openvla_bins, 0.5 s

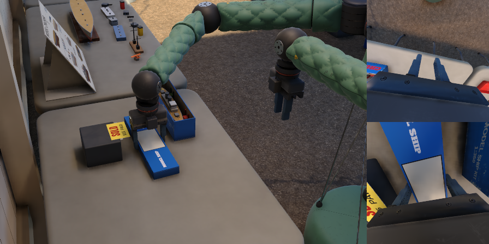R -110 64 1397, 0 84 55, 93 -20 31, 80. L 282 -28 1238, 0 84 55, 32 52 -79, 32. Camera 836, 0 -84 -55

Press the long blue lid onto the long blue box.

128 111 117 127 128 128 175 128 128 128 128 128 128 74
